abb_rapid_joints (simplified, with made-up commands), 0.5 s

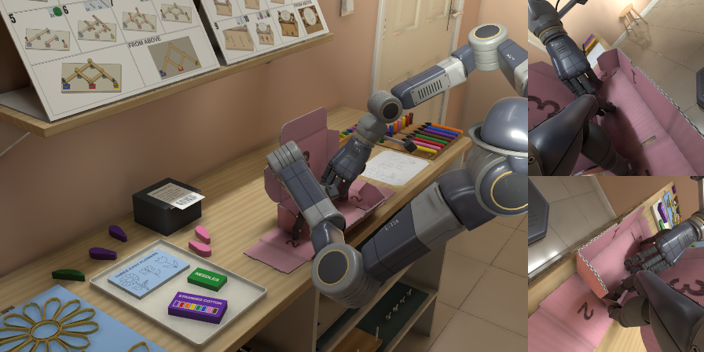R joints 35 97 -114 90 99 -37 -50, 524 -108 34, 38 -23 -90, -3 97 -26, 23, tips 17 43 123, 22 56 121, 4 106 125, -13 107 121, -28 102 104. L joints 31 51 -61 78 73 -79 -61, 511 62 15, 12 -1 -99, 2 100 -1, 96, tips 17 9 123, 20 -102 125, 4 -108 125, -12 -106 122, -28 -104 102. Torso joints 535. Base. Camera -115 1087 727, 54 -72 -44, -80 -60 2
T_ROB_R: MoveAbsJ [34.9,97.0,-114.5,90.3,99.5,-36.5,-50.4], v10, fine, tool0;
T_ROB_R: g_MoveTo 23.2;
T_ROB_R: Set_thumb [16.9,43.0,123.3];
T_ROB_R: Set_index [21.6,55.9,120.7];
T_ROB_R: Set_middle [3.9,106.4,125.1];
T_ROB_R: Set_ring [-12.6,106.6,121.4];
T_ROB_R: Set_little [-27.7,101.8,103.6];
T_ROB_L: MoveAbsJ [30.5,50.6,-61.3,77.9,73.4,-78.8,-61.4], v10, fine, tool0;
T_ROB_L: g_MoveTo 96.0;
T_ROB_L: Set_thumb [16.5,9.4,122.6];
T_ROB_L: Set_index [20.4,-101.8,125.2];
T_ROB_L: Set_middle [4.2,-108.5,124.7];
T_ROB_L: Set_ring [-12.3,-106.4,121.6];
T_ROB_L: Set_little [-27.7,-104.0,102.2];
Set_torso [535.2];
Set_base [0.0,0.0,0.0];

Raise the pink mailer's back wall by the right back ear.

T_ROB_R: MoveAbsJ [35.3,95.1,-116.1,90.9,96.6,-33.9,-49.5], v30, fine, tool0;
T_ROB_R: g_MoveTo 8.0;
T_ROB_R: Set_thumb [19.6,60.0,115.8];
T_ROB_R: Set_index [20.3,41.9,113.7];
T_ROB_R: Set_middle [3.9,106.8,124.9];
T_ROB_R: Set_little [-28.4,104.1,102.0];
T_ROB_L: MoveAbsJ [29.5,50.7,-62.9,76.4,70.9,-78.4,-60.4], v20, fine, tool0;
T_ROB_L: g_MoveTo 84.1;
T_ROB_L: Set_thumb [18.7,8.6,122.8];
T_ROB_L: Set_index [19.7,-91.8,127.4];
T_ROB_L: Set_middle [5.1,-104.4,125.7];
T_ROB_L: Set_ring [-12.3,-106.6,121.6];
T_ROB_L: Set_little [-27.6,-104.1,102.2];
Set_torso [533.2];
Set_base [0.0,0.1,0.0];
